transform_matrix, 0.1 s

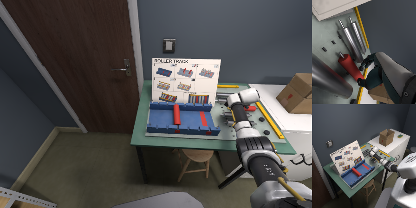R 528 -687 68, -11 -58 -81, 96 -26 5, 41, tips 15 19 124, 23 75 125, 6 75 125, -10 40 66, -21 39 60. Base. Camera 72 -23 653, 69 -14 -71, -20 -98 0
matrix: 0.239 0.965 -0.109 0.528 0.775 -0.257 -0.578 -0.687 -0.586 0.054 -0.809 0.068; gripper: 0.041; thumb: 0.015 0.019 0.124; index: 0.023 0.075 0.125; middle: 0.006 0.075 0.125; ring: -0.010 0.040 0.066; little: -0.021 0.039 0.060
base: 0.000 0.000 0.000

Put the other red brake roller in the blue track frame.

matrix: 0.239 0.965 -0.109 0.528 0.775 -0.257 -0.578 -0.687 -0.586 0.054 -0.809 0.063; gripper: 0.044; thumb: 0.015 0.016 0.124; index: 0.023 0.077 0.125; middle: 0.006 0.077 0.125; little: -0.021 0.040 0.060
